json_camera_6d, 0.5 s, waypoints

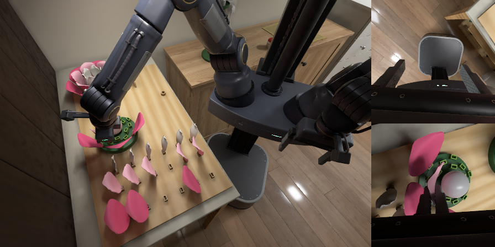R -274 33 640, -32 36 87, -18 -93 32, 7. L 338 87 540, -1 59 81, -92 -32 22, 100. Base. Camera 684, 2 -59 -80
{"right": {"position": [-0.274, 0.033, 0.640], "rotation": [-0.929, 0.058, -0.366, -0.184, -0.930, 0.320], "gripper": 0.007}, "left": {"position": [0.338, 0.087, 0.540], "rotation": [-0.385, 0.741, -0.550, -0.923, -0.317, 0.218], "gripper": 0.100}, "base": [0.000, 0.000, 0.000]}

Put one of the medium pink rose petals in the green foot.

{"right": {"position": [-0.272, 0.040, 0.649], "rotation": [-0.925, 0.061, -0.376, -0.189, -0.930, 0.315], "gripper": 0.006}, "left": {"position": [0.337, 0.087, 0.540], "rotation": [-0.385, 0.741, -0.550, -0.923, -0.318, 0.218], "gripper": 0.100}, "base": [0.000, 0.000, 0.000]}
